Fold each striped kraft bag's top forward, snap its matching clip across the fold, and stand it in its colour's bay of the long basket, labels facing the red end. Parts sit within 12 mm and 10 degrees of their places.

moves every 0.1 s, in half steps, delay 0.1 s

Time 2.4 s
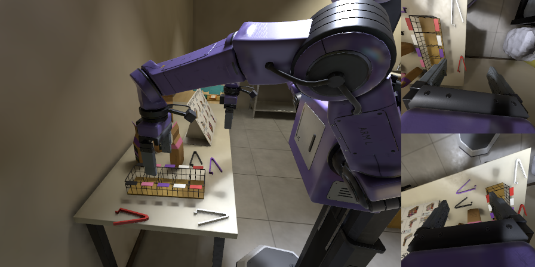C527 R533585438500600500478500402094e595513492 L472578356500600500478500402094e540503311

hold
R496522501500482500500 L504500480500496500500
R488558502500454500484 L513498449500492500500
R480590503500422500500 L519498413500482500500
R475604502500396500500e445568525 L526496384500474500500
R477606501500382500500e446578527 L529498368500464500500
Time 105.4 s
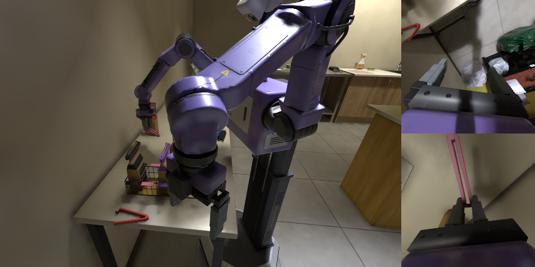C527 R427619493500600499440500420021e487506484 L498577312500600500575500434094e559490360

R563384411499382496500
R569396402501380496500
R571410394501378496500
R573424384501378496500
R573438376501378496500
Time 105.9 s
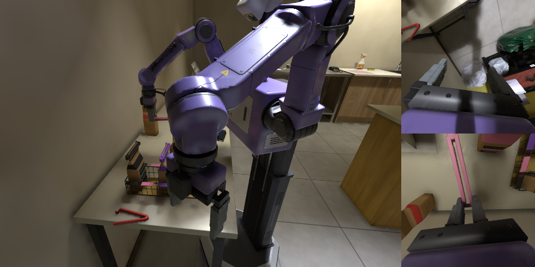C527 R441597473502600501523501403021e507493485 L498577312500600500575500434094e559490360

R572450370501380496500
R575462366501382496500
R579472363501388496500
R587480365501394496500
R598490373501402496500
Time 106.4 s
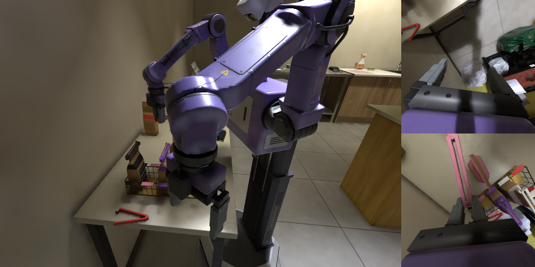C527 R458589445501600504588501453021e514490485 L498577312500600500575500434094e559490360

R608500382500410498500e495502497
R617510391500426498500e474508509
R621516400500446498500e453514511
R612516415498468498500e453518500
R592516433498484500500e468514489
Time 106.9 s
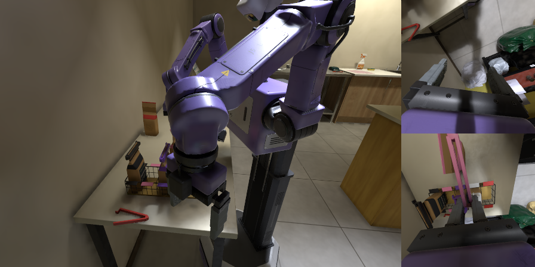C527 R482591422500600506600500502021e510492484 L498577312500600500575500434094e559490360

R562512456
R534506476
R514502493
hold
hold
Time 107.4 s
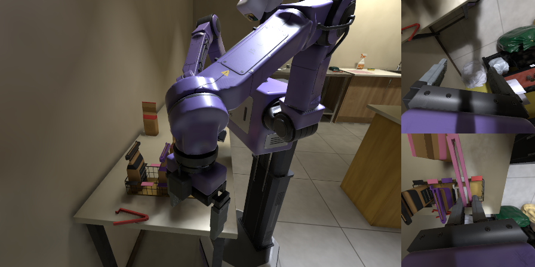C527 R490592417499600505600500505021e509493482 L498577312500600500575500434094e559490360

hold
B500500495
B500500482
B499500463
L497498504 B498500447
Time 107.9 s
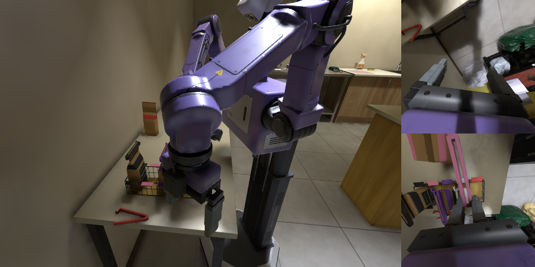C527 R489592420500600506600500500021e510493485 L492577315500600500572501430094e555490360

R497500506 L495498507 B498500437
B498500436
B499500444
B499500459
L502500496 B499500478
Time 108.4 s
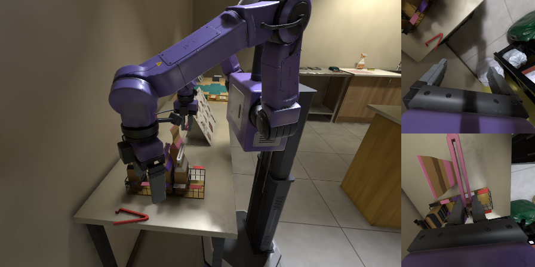C527 R486592438501600505598500480021e520493497 L468577335500600500556500417094e539490366

hold
R502500496 L504500494
hold
hold
L500500502
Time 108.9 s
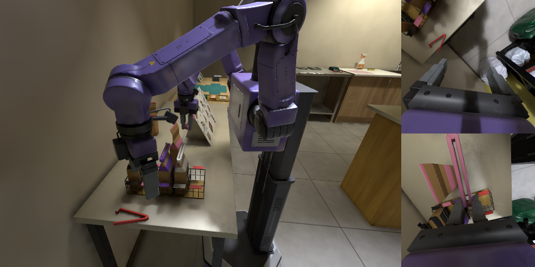C527 R486592438501600505598500479021e521493497 L467577335500600500555500417094e539490366

hold
hold
hold
R468512502502500500490
R438522503506500500490
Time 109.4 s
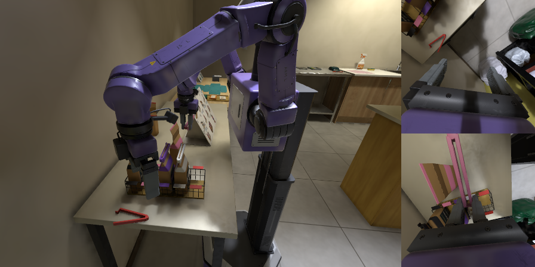C527 R486593438501600505598500479021e521493497 L468577335500600500556500417094e539490366

R422526506506500498490
R430520508
R448512509502500500500
R468508508
R480508505
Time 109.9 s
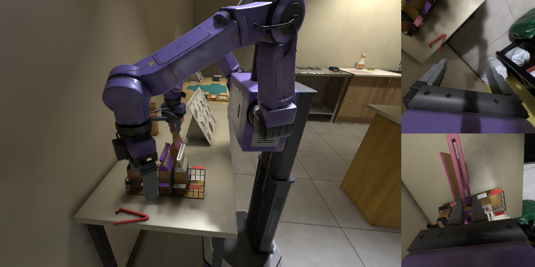C527 R472597440502600508598500479020e513498494 L467577335500600500556500417094e539490366

R484512503
R484516503
R484520503
R488522503
R494522502
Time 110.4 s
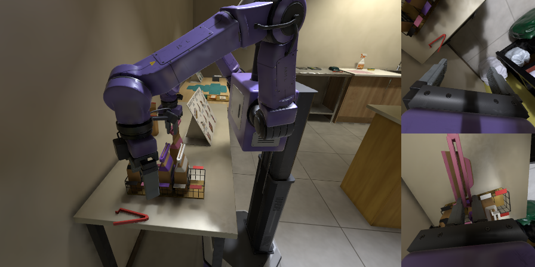C527 R469600440502600508598500479020e510500493 L467577335500600500556500417094e539490366

R500520500
R502516500
R502514500
R500512500
R500514500
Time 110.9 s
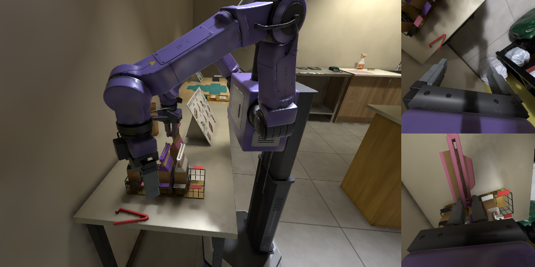C527 R469603440502600509598500479020e509501492 L467577335500600500556500417094e539490366

R500518500
R500526500496502500500
R498530502494500500500
R498532502490500503500
R500530502490500503500
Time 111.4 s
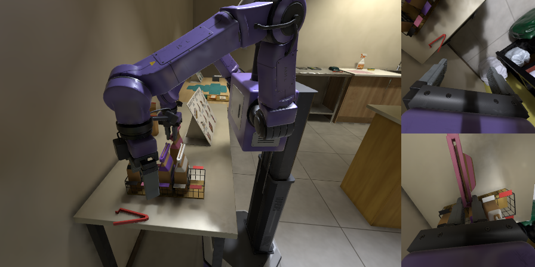C527 R468609440501600506598500479020e507503491 L467577335500600500556500417094e539490366

R500522500
hold
R500504500498500500500
hold
hold
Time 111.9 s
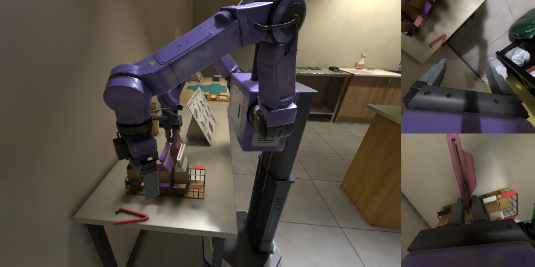C527 R468612440501600502598500479020e506504492 L467577335500600500556500417094e539490366

R502500500500500500510
R502500500500500500503
R502500504
R505506522498500500500
R510510542496498502500
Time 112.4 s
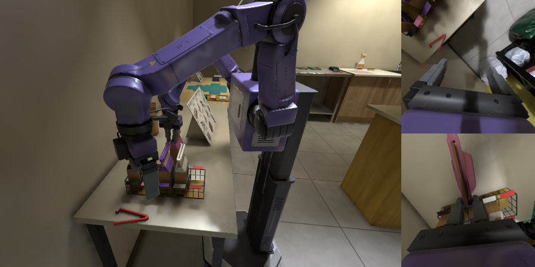C527 R469612441501600502598500479023e506503493 L467577335500600500556500417094e539490366

R510510540494498502500
hold
hold
hold
hold
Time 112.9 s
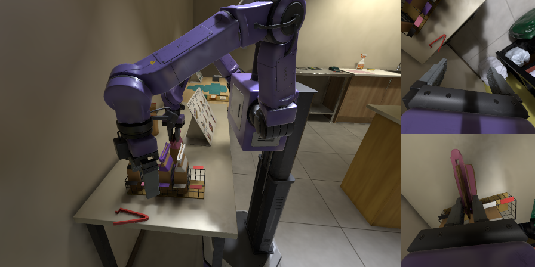C527 R470613446500600499598500480023e507502497 L467577336500600500556500417094e539490366

R500500500502500500492
hold
hold
hold
hold
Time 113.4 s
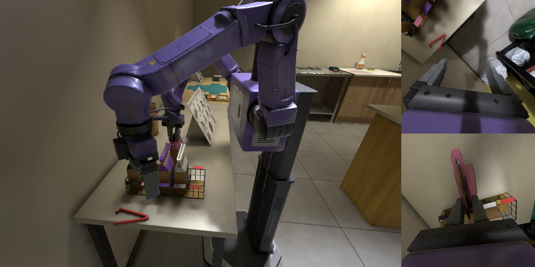C527 R470613446500600500598500480023e507502496 L467577336500600500556500417094e539490366

hold
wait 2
R500500500500500500495
R500492500
R500488498
R500484498
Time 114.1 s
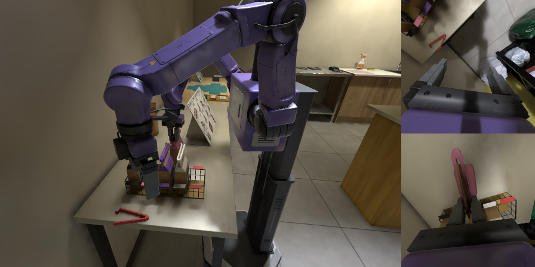C527 R470612446499600500598501480017e507501497 L467577335500600500556500417094e539490366

R500486498
hold
hold
R500498500500500500496
R500500500500500500490
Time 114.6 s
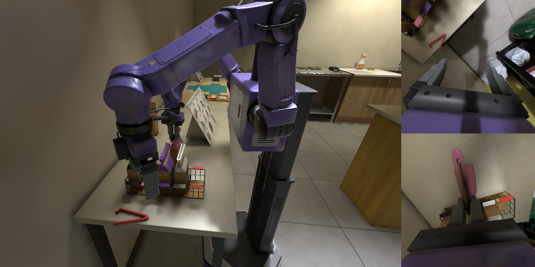C527 R470610446499600500598501480016e508501497 L467577335500600500556500417094e539490366

hold
hold
hold
R502500500500500500510
R500500500500500498508
hold
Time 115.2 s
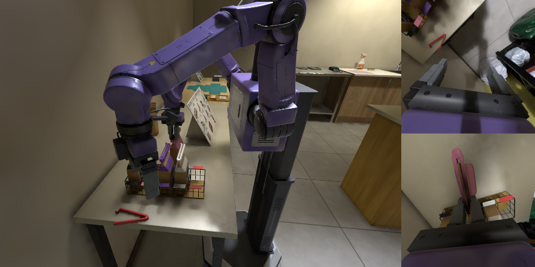C527 R470610446500600500598500480024e508501497 L467577335500600500556500417094e539490366

hold
R502496508
R505488522
R510486536
R510488544
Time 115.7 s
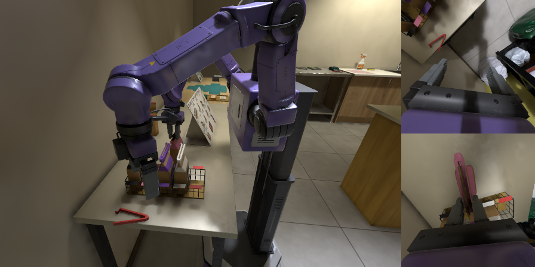C527 R470609449500600500598500480024e509500500 L467577335500600500556500417094e539490366

R510496538
R503498524
R500500508500500500500
hold
hold
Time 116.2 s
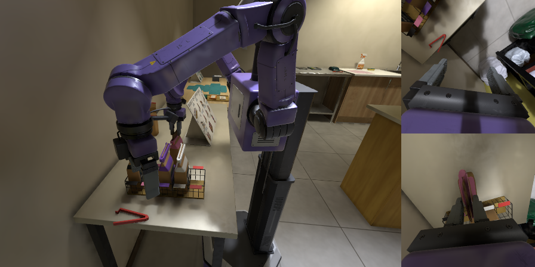C527 R471608453500600500598500480024e511498504 L467577335500600500556500417094e539490366

R502500500500500500476
hold
hold
hold
hold
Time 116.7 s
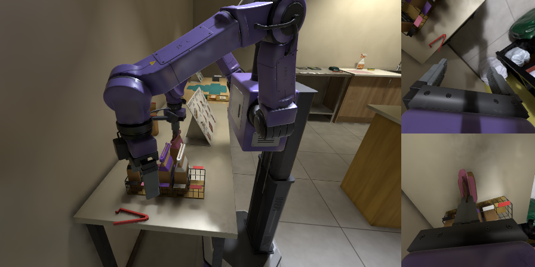C527 R471608453500600500598500480002e511498504 L467577335500600500556500417094e539490366

hold
hold
hold
hold
hold
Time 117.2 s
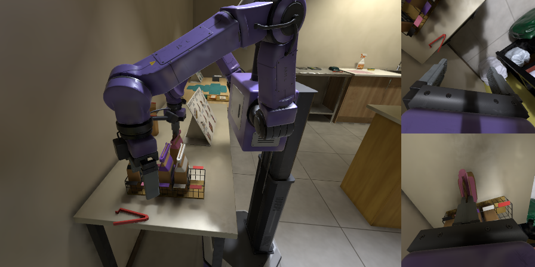C527 R471608453500600500598500480002e511498504 L467577335500600500556500417094e539490366

hold
hold
hold
hold
hold
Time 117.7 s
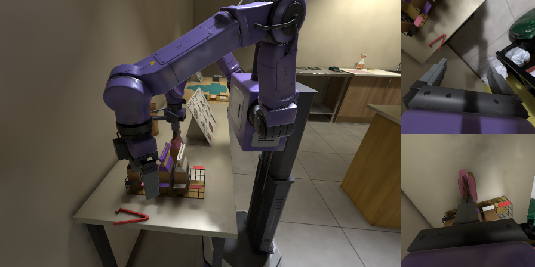C527 R471608453500600500598500480002e511498504 L467577335500600500556500417094e539490366

hold
hold
hold
hold
hold
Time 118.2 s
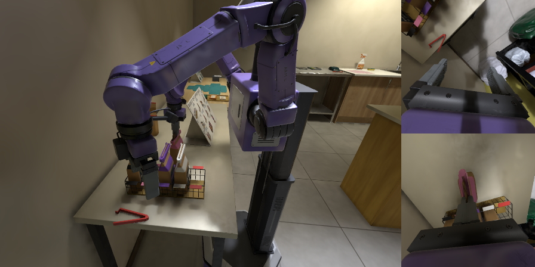C527 R471608453500600500598500480002e511498504 L467577335500600500556500417094e539490366

hold
hold
hold
hold
hold
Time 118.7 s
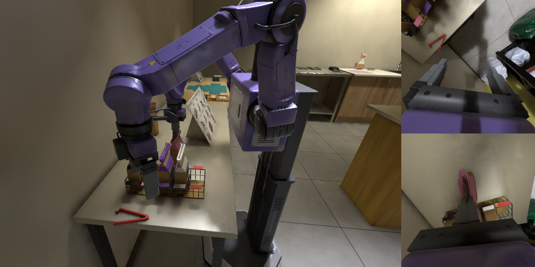C527 R471608453500600500598500480002e511498504 L467577335500600500556500417094e539490366

hold
hold
R500462500500478500500
R498424496500454500500
R493384490500422500500
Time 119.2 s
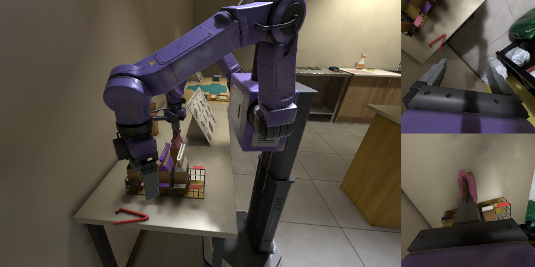C527 R471603453500600500600500490002e512498507 L467577335500600500556500417094e539490366

R491370486498402500500
R487368483498388502500
R485374479498382502500e485520555
R481384477500380502500
R481392473500380500500
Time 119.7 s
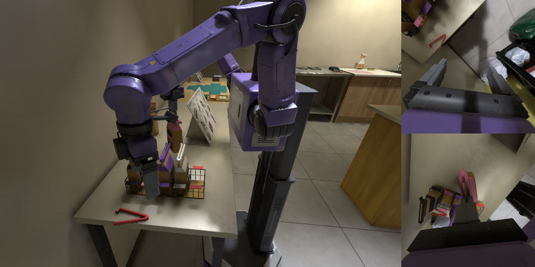C527 R469577450500600501577500564002e511500519 L467577336500600500556500417094e539490366

R476400467498382500500
R474406461498382500500
R469412452498382500500
R465420444500382500500
R460432434500382500500
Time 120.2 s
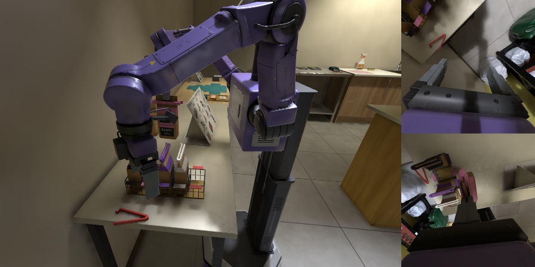C527 R463557441500600501498499600002e503505515 L467577336500600500556500417094e539490366

R458442426498382500500
R455458416498382500500e455550406
R455474406498382500500e462558390
R457506400498384502500e466570382
R461538400498386502500
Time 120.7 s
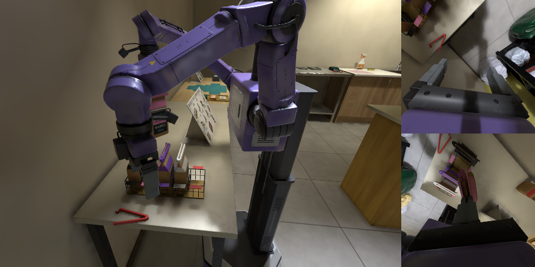C527 R454549423500600500422500562002e494515493 L467577336500600500556500417094e539490366

R471580415500394500500
R481608437500408500500
R490608464500438500500
R495588484
R500552496
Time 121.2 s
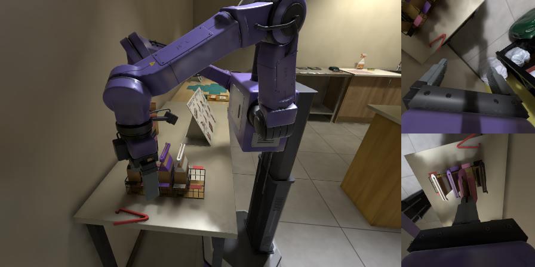C527 R449568410500600500400500507002e489531482 L467577335500600500556500417094e539490366

hold
hold
hold
hold
hold
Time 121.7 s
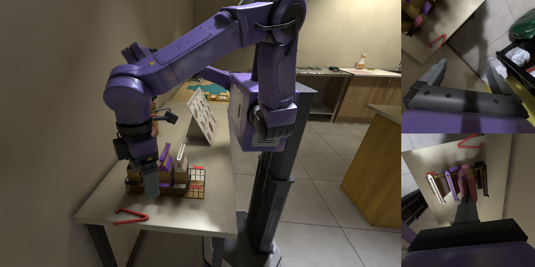C527 R449571410500600500400500507002e488532483 L467577335500600500556500417094e539490366

hold
hold
hold
R500528502
R498560504e481532517
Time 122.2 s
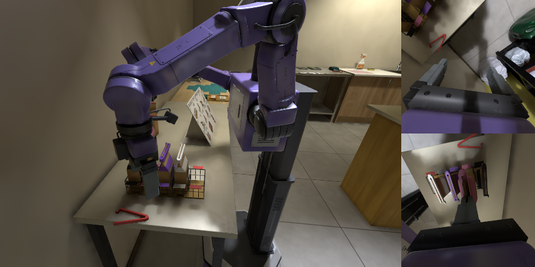C527 R449572410500600500400500507002e488532483 L467577335500600500556500417094e539490366

R498594504
R498608502
R500614500
R502612500
R504594500e488548509
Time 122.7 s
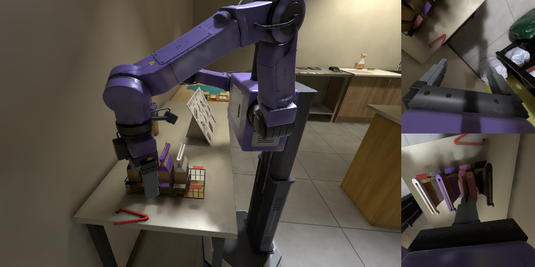C527 R449594410500600500400500507002e483543487 L467577335500600500556500417094e539490366

R502574502e490544505
R500550502e494532502
R500532502
R502516502
hold
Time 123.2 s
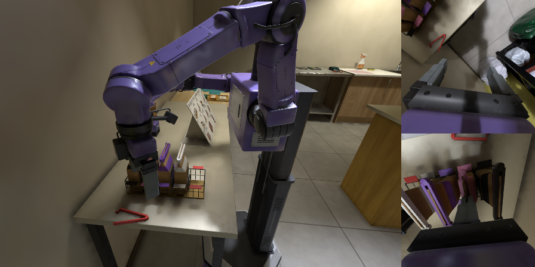C527 R449606410500600500400500507002e482549488 L467577335500600500556500417094e539490366

R502500500
hold
hold
hold
R500500500500500500523
